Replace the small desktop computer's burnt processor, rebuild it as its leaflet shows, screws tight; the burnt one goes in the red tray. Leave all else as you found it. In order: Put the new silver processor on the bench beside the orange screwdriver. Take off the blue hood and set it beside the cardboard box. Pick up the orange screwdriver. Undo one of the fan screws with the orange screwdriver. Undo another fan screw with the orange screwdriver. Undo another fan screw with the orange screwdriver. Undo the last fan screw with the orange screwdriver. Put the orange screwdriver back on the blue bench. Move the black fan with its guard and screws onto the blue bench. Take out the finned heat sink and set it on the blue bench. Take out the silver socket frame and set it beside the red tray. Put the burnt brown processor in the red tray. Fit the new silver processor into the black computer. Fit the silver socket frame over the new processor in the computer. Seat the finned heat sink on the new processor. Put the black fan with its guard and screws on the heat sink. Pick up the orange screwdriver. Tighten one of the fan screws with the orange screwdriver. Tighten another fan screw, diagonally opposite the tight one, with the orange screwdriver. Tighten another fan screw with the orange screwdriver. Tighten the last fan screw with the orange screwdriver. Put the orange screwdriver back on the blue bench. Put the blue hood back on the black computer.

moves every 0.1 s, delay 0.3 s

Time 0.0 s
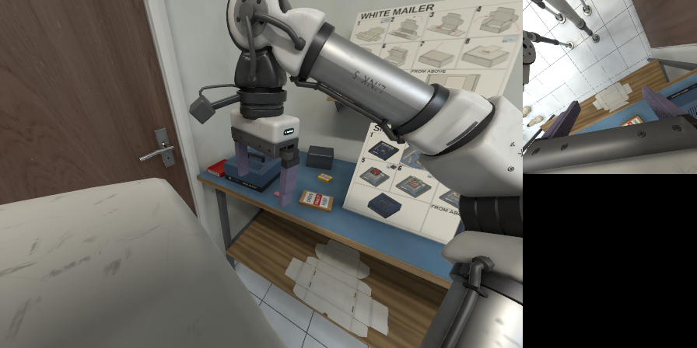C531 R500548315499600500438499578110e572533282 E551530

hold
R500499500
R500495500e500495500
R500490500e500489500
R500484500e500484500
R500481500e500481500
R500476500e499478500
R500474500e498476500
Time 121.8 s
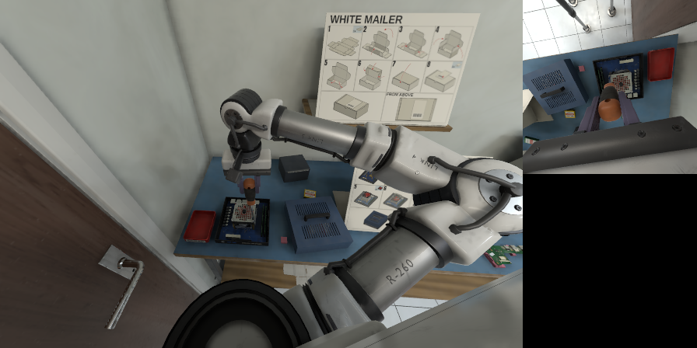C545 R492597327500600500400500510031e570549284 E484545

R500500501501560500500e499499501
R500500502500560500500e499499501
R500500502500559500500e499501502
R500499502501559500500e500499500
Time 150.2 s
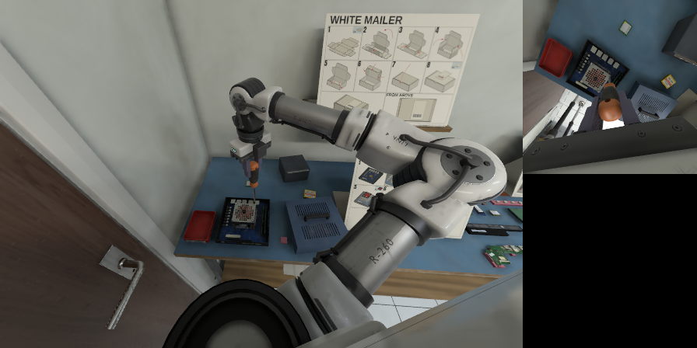C545 R494598346500600500580500561031e565547292 E484545

R501500499501560500500e500498498
R501500498500560500500e501500499
R501500498500556500500e500500500
R500504500500536500500
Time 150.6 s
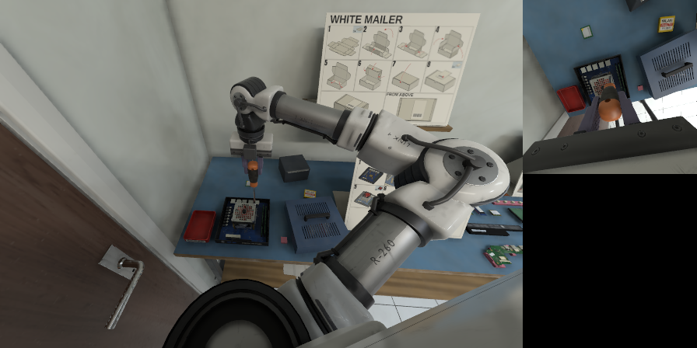C545 R494598346500600500598500479031e565547291 E484545

R500507500500510500500
R500505500500478500500
R500502501500454500500e503522509
R499501502499443500500
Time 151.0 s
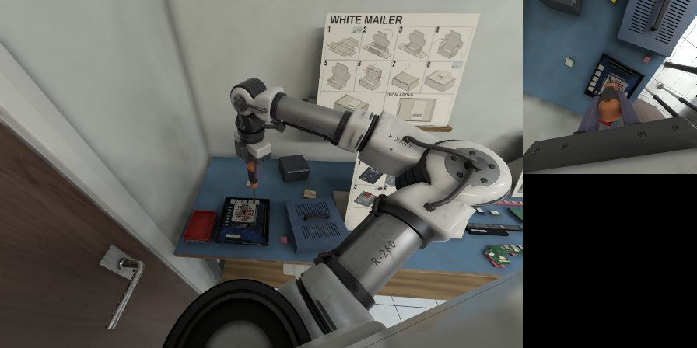C545 R494599345500600500558500419031e565547291 E484545

R499501502499440500500
R499501501499439500500e500510505
R499501500499439500500e500504502
R499501500500440500500e500502501
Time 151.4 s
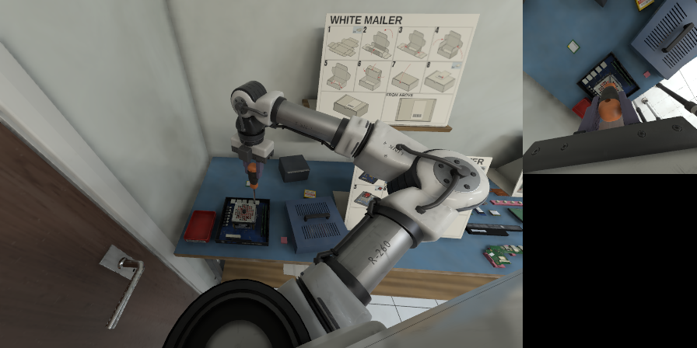C545 R494600346500600500591500458031e566554294 E484545

R499501500499440500500e500501501
R499501500499439500500e499498500
R499501499499439500500e499498500
R499501499500440500500e500503501
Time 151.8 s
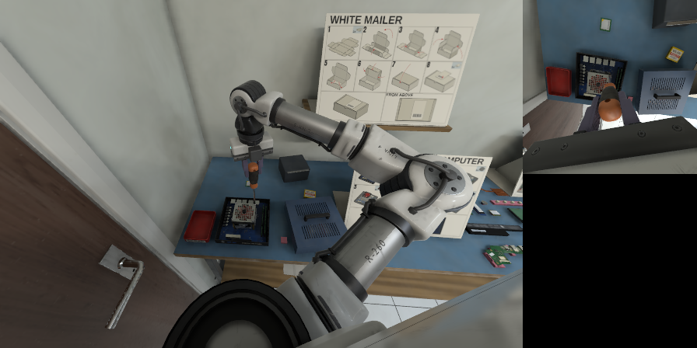C545 R494600346500600500591500542031e566557295 E484545

R499501499500440500500e500500500
R500501499499440499500e500503502
R500501499499440499500e500497499
R500501499499440500500e500501500
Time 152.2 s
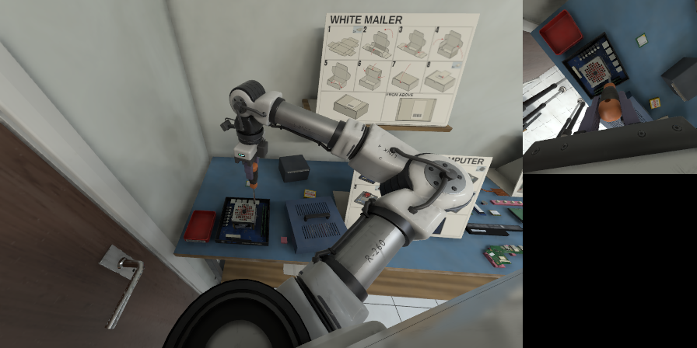C545 R493600346500600500526500597031e566557295 E484545

R500501499500440500500e500499499
R500501499500440500500e501500499
R501501499500440500500e501496497
R501501500500440500500e501501499
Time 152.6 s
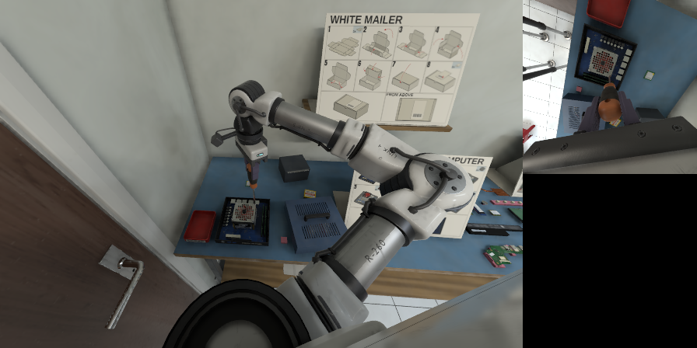C545 R493599345500600500443500582031e566556295 E484545

R501501500500440500500e501504500
R501501500500440500500e500500499
R501501500500444500500
R501501500500464500500
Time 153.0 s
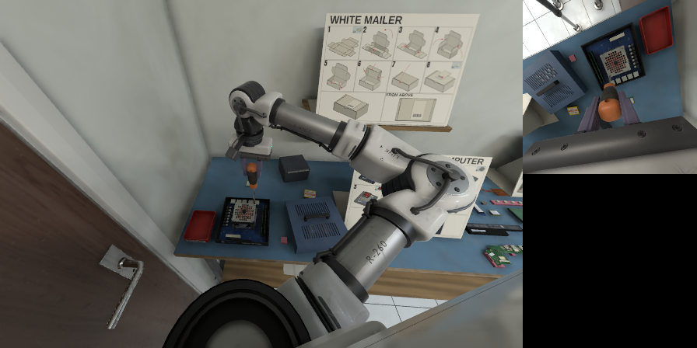C545 R493600345500600500401500510031e566556295 E484545

R500501501500486500500
hold
R500501500500500500500
hold
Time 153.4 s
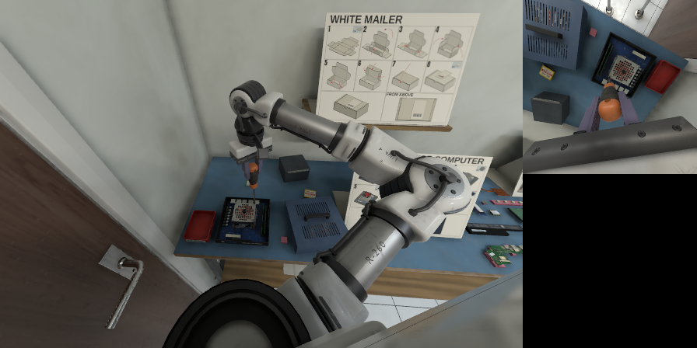C545 R494599345500600500419500441031e566558295 E484545

hold
R500498500
R500495500500505500500
R499494500500525500500
